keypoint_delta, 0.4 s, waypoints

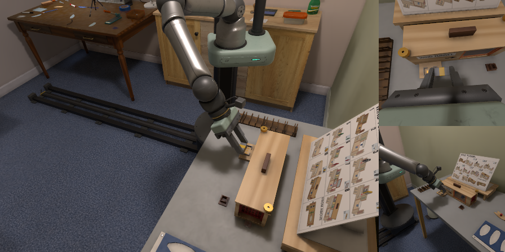R 136 603 547, 51 79 -34, -48 -7 -88, 37. Base. Camera 671, -4 68 73, 100 6 0

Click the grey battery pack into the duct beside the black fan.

R524517522501498499511497507 B500500500
